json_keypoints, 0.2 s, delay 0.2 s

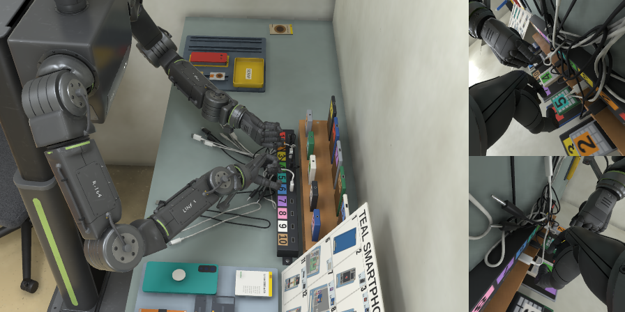R 516 -28 74, 94 5 -34, -6 100 0, 13, tips 14 22 91, 14 58 92, 5 37 62, -8 34 55, -18 33 50. L 513 95 105, 96 22 -14, -23 97 0, 12, tips 14 -22 91, 14 -57 91, 6 -36 62, -8 -34 56, -18 -33 50. Base. Camera 492 -991 1109, -7 70 -71, 99 11 0
{"right": {"points": [403.5, -33.8, 115.6, 517.0, -44.3, 74.5, 515.1, -11.0, 74.5], "thumb": [14.2, 21.5, 90.5], "index": [14.0, 58.3, 91.9], "middle": [5.0, 36.7, 62.4], "ring": [-8.4, 34.2, 54.9], "little": [-17.8, 32.9, 50.0]}, "left": {"points": [396.8, 68.4, 122.0, 508.8, 111.2, 105.2, 516.2, 79.6, 105.2], "thumb": [13.9, -21.6, 90.7], "index": [14.2, -57.2, 91.5], "middle": [5.6, -36.1, 62.1], "ring": [-8.1, -33.5, 55.7], "little": [-18.2, -32.7, 49.8]}, "base": [0.0, 0.0, 0.000]}

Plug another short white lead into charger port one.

{"right": {"points": [394.3, -34.9, 120.5, 507.3, -42.4, 78.4, 505.7, -15.1, 78.4], "thumb": [14.2, 26.5, 89.5], "index": [15.1, 51.8, 89.9], "middle": [5.0, 36.7, 61.4], "ring": [-8.4, 34.2, 55.0], "little": [-17.3, 33.0, 49.2]}, "left": {"points": [388.6, 73.0, 132.6, 499.4, 113.9, 105.8, 506.3, 82.1, 105.3], "thumb": [13.8, -21.5, 90.7], "index": [14.0, -57.1, 91.5], "middle": [5.6, -36.1, 62.2], "ring": [-8.2, -34.0, 55.6], "little": [-18.1, -33.1, 49.6]}, "base": [-0.1, -0.2, 0.000]}
